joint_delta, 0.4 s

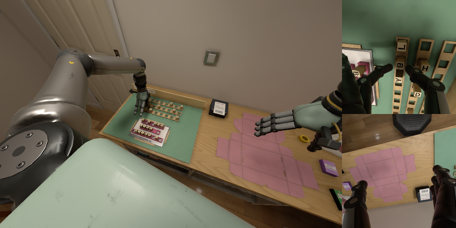R joints 143 41 -124 123 -73 34 76, 436 -212 376, 0 0 -100, 0 100 0, 126, tips 0 -75 145, 23 74 147, 0 74 147, -23 74 147. L joints 92 54 -119 74 -68 11 -62, 528 471 71, -9 -1 -100, 99 14 -9, 23, tips 0 21 145, 23 -100 132, 0 -20 147, -23 -100 131. Torso joints 795. Base. Head 28 53. Camera 121 36 714, 53 28 -80, 47 -88 0

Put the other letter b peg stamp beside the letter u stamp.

R500500500499500500500500 L499500501503502497503501t500500500i500496496m500501500r500496496 B500500500
